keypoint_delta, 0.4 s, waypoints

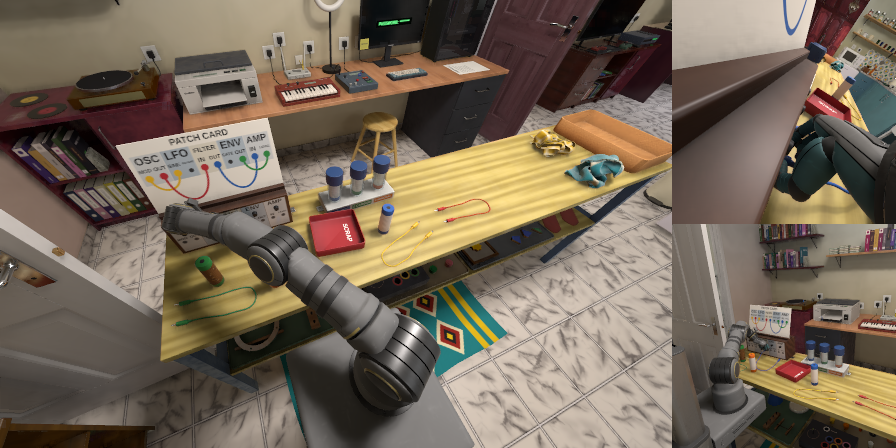R -296 622 489, -10 95 30, 95 0 33, 3, tips 12 28 90, 15 49 93, 6 38 53. Base. Camera 668, 0 77 64, 100 0 0

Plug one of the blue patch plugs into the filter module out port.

R502483477492501496509501502t502494501i499506499m500499504
